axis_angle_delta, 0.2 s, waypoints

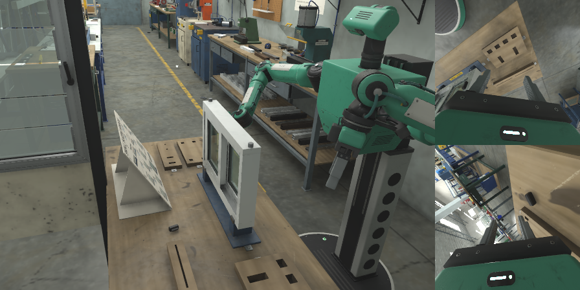R 503 -521 896, 57 -69 -45, 1 55 -83, 48. L 510 469 1185, 24 0 -97, 64 76 16, 76. Base. Camera 964 1009 1577, -28 -85 -44, -95 30 2

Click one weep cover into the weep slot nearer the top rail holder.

right position: -0.5 -0.7 -1.0; rotation: 0.81 -0.19 -0.56 9.8
left position: 0.0 0.1 0.0; rotation: 0.80 0.27 -0.54 0.2
base: 0.0 0.0 0.0
